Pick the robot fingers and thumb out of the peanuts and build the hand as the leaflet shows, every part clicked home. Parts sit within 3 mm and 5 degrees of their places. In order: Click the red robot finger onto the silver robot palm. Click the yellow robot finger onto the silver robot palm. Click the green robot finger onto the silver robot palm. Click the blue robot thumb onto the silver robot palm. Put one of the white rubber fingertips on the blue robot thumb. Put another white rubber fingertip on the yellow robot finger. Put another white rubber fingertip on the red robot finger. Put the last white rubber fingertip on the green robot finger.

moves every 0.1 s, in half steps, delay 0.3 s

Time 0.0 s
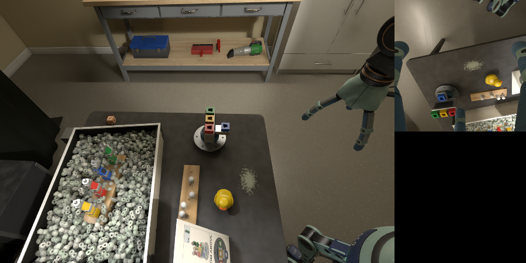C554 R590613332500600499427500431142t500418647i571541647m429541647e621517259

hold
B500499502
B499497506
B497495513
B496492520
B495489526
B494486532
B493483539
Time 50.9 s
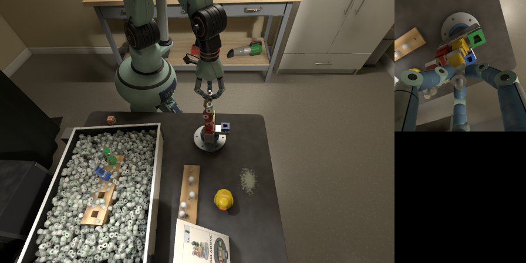C554 R503630383501600497589501546018t500483646i514507645m485507645e455521442

R499524502t499522488
R499526502i475486481m528486481
R498526503
hold
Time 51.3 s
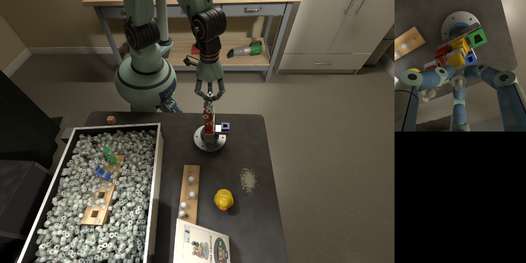C554 R503631382502600496589500546017t500483645i513507645m484507645e456522441

hold
hold
R500512504
R500502504
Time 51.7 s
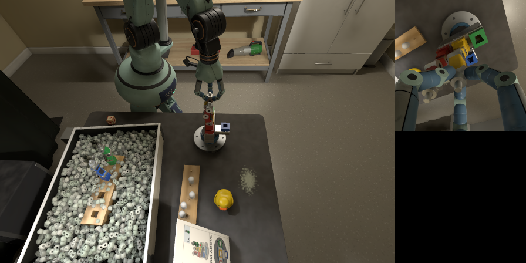C554 R503632382501600496589501547016t500484645i512508644m485508645e456522441

R500496504
R500492504
hold
hold
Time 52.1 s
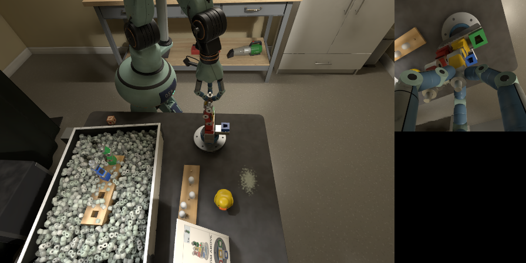C554 R503631382501600497588501547016t500484645i512508644m485508646e456522441

hold
hold
hold
hold
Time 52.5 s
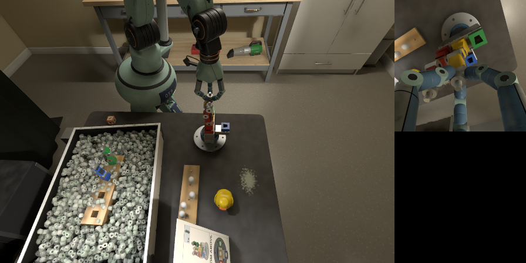C554 R503631382501600497588501547017t500484645i512508644m485509646e456522441

hold
Rt500511495i487492493m515491492
Rt500499500i499500500m501500500
Rt500498500i502501500m498501500
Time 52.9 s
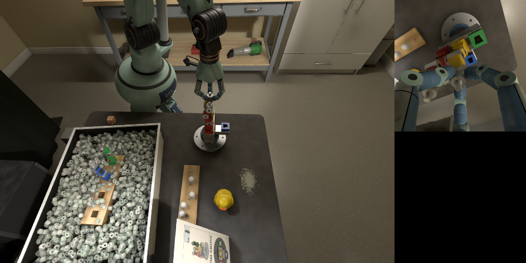C554 R503631382501600497589501547017t500484645i512508644m485509646e456522441

R501496503t500496500i503502500m497502500
Rt500494500i507504500m495503499
Rt500493500i507504501m495504500
Rt500496500i506503501m496503500
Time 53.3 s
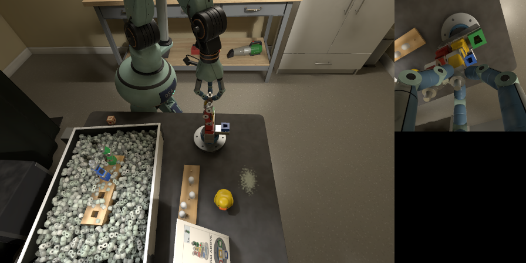C554 R503631383501600497589501546021t500481646i513509645m482510647e456522441

Rt500498501
R499484502i503501501
R499456502
R491444499500510500500
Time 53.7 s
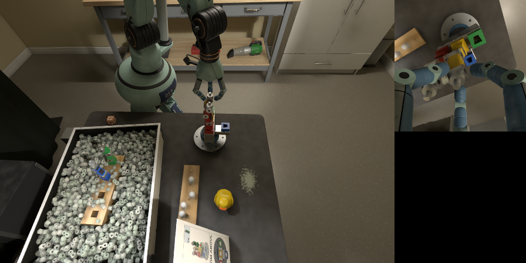C554 R503630383501600497589501546035t500474646i520513646m477513646e456522441

R475456494501524498500
R463472487501534498500
R456488484500538500500
R452496482500538500500
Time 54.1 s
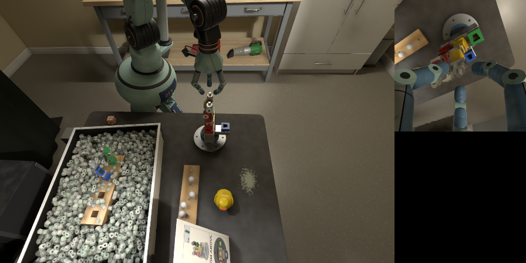C554 R501622383501600497591500541037t500474647i522513646m477513646e453520444

R452500482501538498500
R450502481503538499500
R449504483502538501500
R452506482500538500500
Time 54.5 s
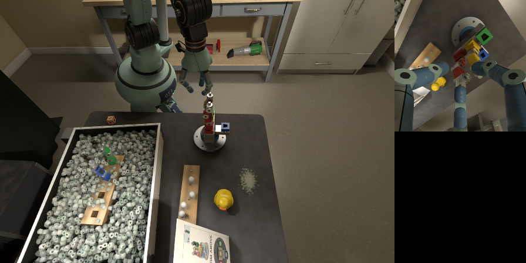C554 R490619379502600497599499511037t500474647i522513646m477513646e449519447

R452506482500538500500
R449506483500538500500
R449508483500538500500
R452508482500538500500
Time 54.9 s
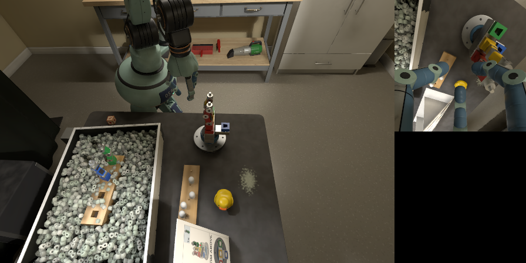C554 R481620375501600498599498485037t500474647i522513646m477513646e448519447

R452508482500538500500
R452508482500538500500
R452508482502538501500
R452508482502536501500
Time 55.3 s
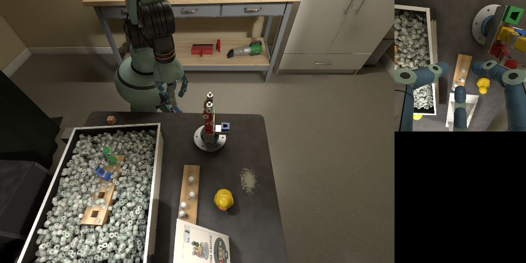C554 R470622372502600498590498457037t500474647i522513646m477513646e447519447

R452510482500536500500
R451510484500538500500
R451510484500538500500
R452510482500538500500
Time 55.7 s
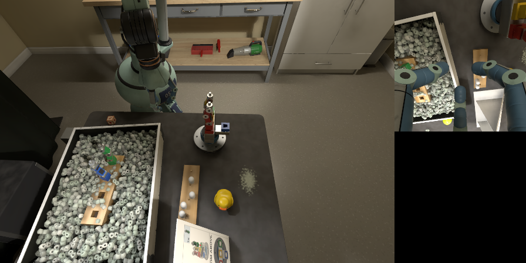C554 R460623368501600499575498434037t500474647i522513646m477513646e446519444

R452510482500538500500
R452510482499538502500
R452510482501536503500
R452510482502536501500
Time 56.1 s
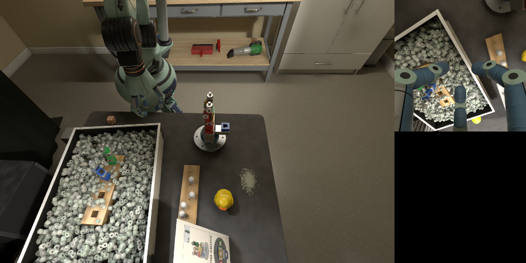C554 R449626364502600499552498415037t500474647i522513646m477513646e445520441

R452510482500538500500
R452510482500538500500
R451512484500538500500
R451512484500538500500
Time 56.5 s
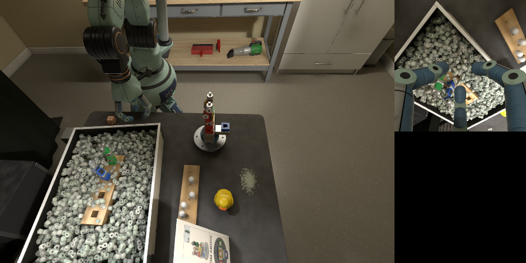C554 R439628360501600499526499403037t500474647i522513646m477513646e444521436

R452512482500538500500
R452512482499538502500
R452512482499538502500
R452512482500536500500
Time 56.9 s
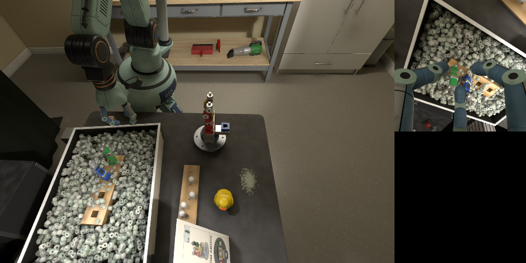C554 R428630356501600499497499400037t500474647i522513646m477513646e441522431

R452514482500538500500
R453516485500538500500
R454516483500536500500
R454518483500538500500
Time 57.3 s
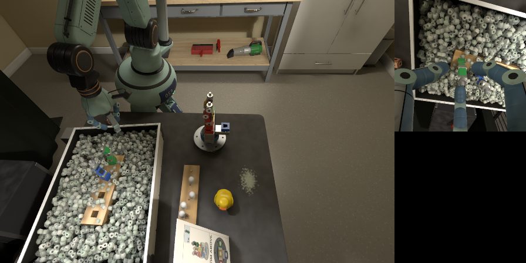C554 R417633353501600499469500405037t500474647i522513646m477513646e437524425

R454518483499538502500
R456522484501538503500
R458526484500538500500
R470532488500528500500
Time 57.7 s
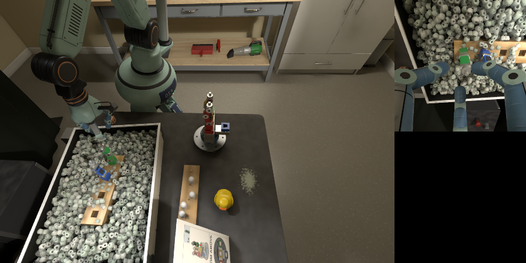C554 R407637349501600499443500418037t500474647i522513646m477513646e433527419

R481536493
R492530498499504502500
hold
hold
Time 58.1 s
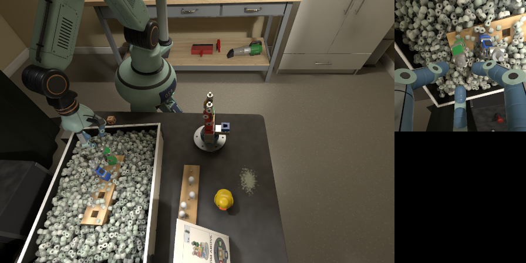C554 R399643346500600500425500434037t500474647i522513646m477513646e428531412

hold
R500500500
hold
hold
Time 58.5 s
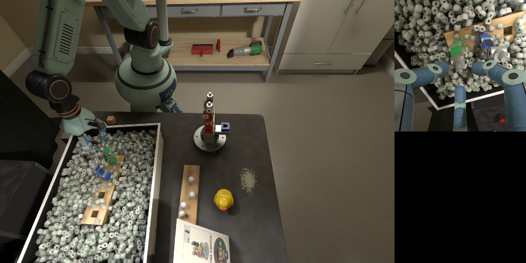C554 R399646346500600500424500434037t500474647i522513646m477513646e427532410

hold
hold
hold
hold
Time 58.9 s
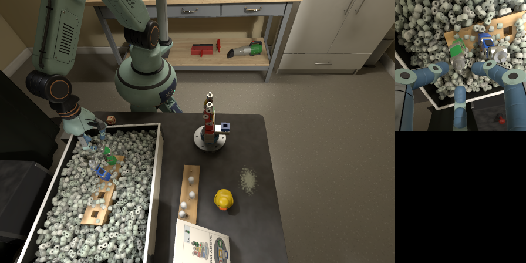C554 R399646346500600500425499434037t500474647i522513646m477513646e427532410

hold
hold
hold
hold
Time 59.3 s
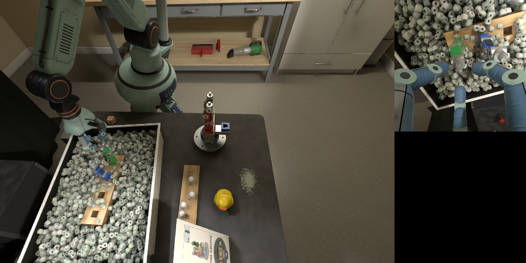C554 R399646346500600500425499434037t500474647i522513646m477513646e427532410

hold
hold
hold
hold
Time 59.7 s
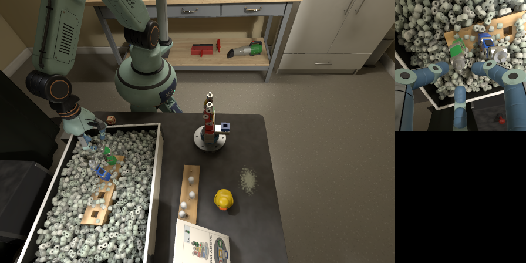C554 R399646346500600500425499434037t500474647i522513646m477513646e427532410

hold
hold
R502522501501506498500
R502544504501512498500
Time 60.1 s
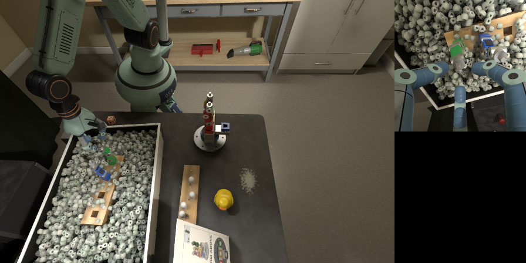C554 R399646346500600500425499434037t500474647i522513646m477513646e427532410

R503548502500510500500
R502540501
R502522501
R500508500
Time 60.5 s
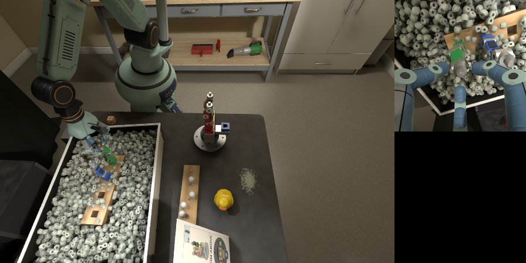C554 R399652346500600500421500438037t500474647i523513646m477513646e426533408

R500500500500500500500
hold
hold
Rt500509500i494496500m506496500
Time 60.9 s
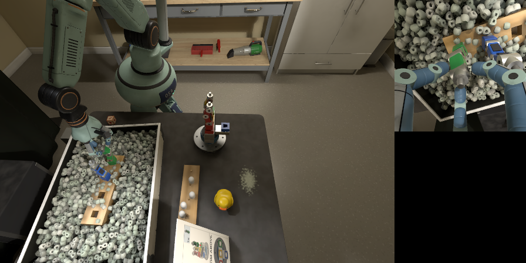C554 R399656346500600500421500439037t500474647i523513646m477513646e426535405

Rt500512500i490494500m509495500
Rt500508500m510494500
Rt500505500i496497500m504498500
Rt500503499i498499499m501499499
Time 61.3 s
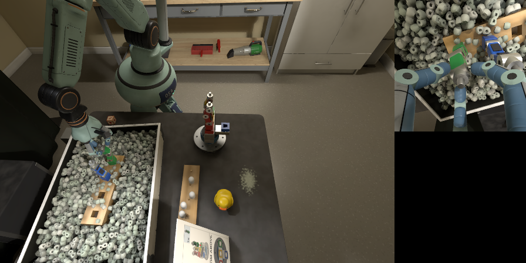C554 R399656346500600500421500439030t500478647i520512647m479512646e426535406

Rt500507496i492496495m506496496
Rt500511494i487493492m512493493
Rt500511494i486491492m513492493
R500498500t500508496i490493495m510494495
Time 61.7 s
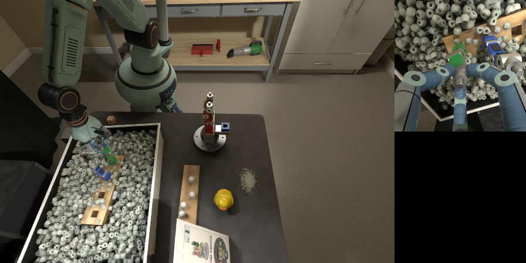C554 R399656346500600500421500439020t500483647i516509647m484510647e426535406

R500490500t500507497i492494496m509495496
R500480500
R500472500
R500464500m510495495
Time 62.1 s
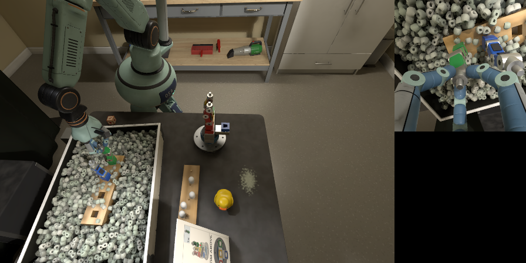C554 R399656346500600500421500439019t500484646i515509646m484509646e426535406

R500452500t500509496i490493494m511494494
R499452502t500510496i489492494m512493494
R499472502t500511495i488491493m513493493
hold
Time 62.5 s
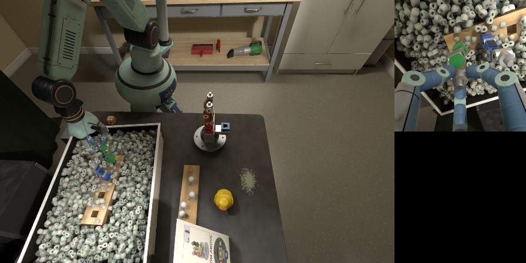C554 R399649346500600500421500439019t500484646i515509646m484509646e427533408

hold
hold
hold
hold
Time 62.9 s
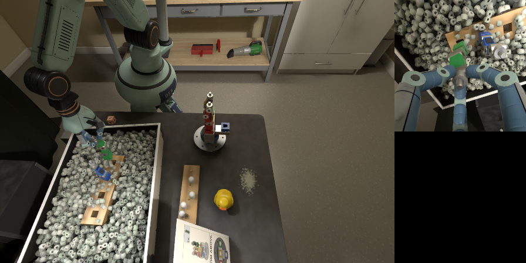C554 R399644346500600500421500439018t500484646i515509646m484509646e428531412

hold
hold
R502496501500498500500
R511482505500486500500
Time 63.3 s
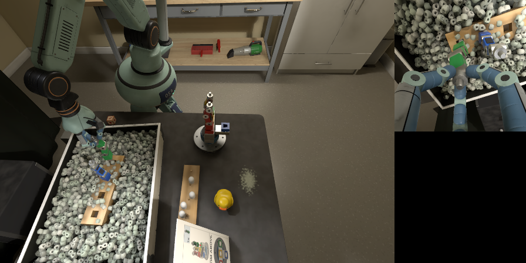C554 R399644346500600500421500439018t500484646i515509646m484509646e428531411

R522466511500472500500
R531464514500464500500
R538472519500462500500
R543478522500462500500
